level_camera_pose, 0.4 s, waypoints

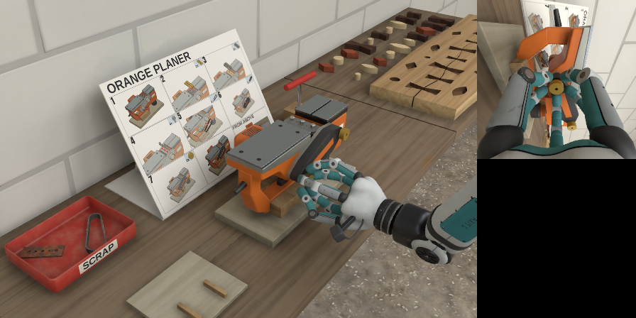R 136 585 821, -77 0 64, 52 -58 62, 31, tips 0 -24 147, 23 -7 147, 14 19 147, -14 19 146, -23 -8 147. Base. Camera 698, 0 54 84, 100 0 0
R534646455423500564552442562031t500500500i500500500m500500500r500500500l500500500 B500500500

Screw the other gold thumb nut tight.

R534646455423500564506400507031r500500501
